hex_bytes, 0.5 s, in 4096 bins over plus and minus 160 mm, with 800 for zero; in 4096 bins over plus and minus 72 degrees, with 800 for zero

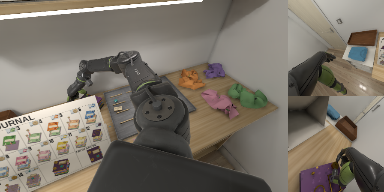R -377 552 509, 0 100 0, -88 0 -47, 15, tips 16 27 106, 19 68 108, 6 45 69, -10 42 61, -21 40 56. L -516 98 -174, 0 100 0, 97 0 -26, 96, tips 15 12 123, 21 -106 124, 4 -106 125, -13 -107 122, -28 -104 102. Base. Head -75 45. Camera 622, 0 70 71, 100 0 0

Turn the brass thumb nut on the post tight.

800800800800800800F9B7AE87E7F084376E7EC800800800800800800800800800800800800800800800000800800800800800800800800800800800800800800800800800800800800
